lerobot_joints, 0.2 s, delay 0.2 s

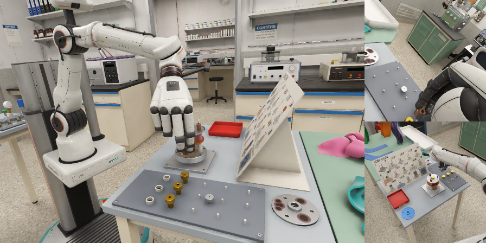R joints -17 16 90 -62 73 61, 694 67 118, 5 -4 -100, 68 -73 6, 4, tips 21 53 176, 34 79 178, 9 78 177, -14 61 80, -31 59 72. Torso joints 378. Base. Camera 1050 -327 373, -64 70 -33, 75 65 -7
{"j1.pos": -17.3, "j2.pos": 15.5, "j3.pos": 89.7, "j4.pos": -61.8, "j5.pos": 72.6, "j6.pos": 60.7, "grip.pos": 3, "thumb_x.pos": 21.0, "thumb_y.pos": 52.6, "thumb_z.pos": 175.9, "index_x.pos": 34.1, "index_y.pos": 78.8, "index_z.pos": 177.7, "middle_x.pos": 9.0, "middle_y.pos": 77.7, "middle_z.pos": 177.1, "ring_x.pos": -14.1, "ring_y.pos": 60.6, "ring_z.pos": 79.7, "little_x.pos": -31.2, "little_y.pos": 59.3, "little_z.pos": 72.4, "t1.pos": 378.4, "forward.pos": 0.0, "left.pos": 0.0, "turn_left.pos": 0.0}

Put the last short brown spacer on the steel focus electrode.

{"j1.pos": -24.6, "j2.pos": 9.1, "j3.pos": 88.9, "j4.pos": -64.7, "j5.pos": 85.4, "j6.pos": 56.0, "grip.pos": 0, "thumb_x.pos": 23.7, "thumb_y.pos": 63.3, "thumb_z.pos": 173.0, "index_x.pos": 31.9, "index_y.pos": 71.9, "index_z.pos": 175.7, "middle_x.pos": 9.0, "middle_y.pos": 73.7, "middle_z.pos": 175.1, "ring_x.pos": -14.1, "ring_y.pos": 60.4, "ring_z.pos": 79.8, "little_x.pos": -30.5, "little_y.pos": 58.8, "little_z.pos": 72.6, "t1.pos": 378.4, "forward.pos": 0.1, "left.pos": -0.1, "turn_left.pos": 0.0}
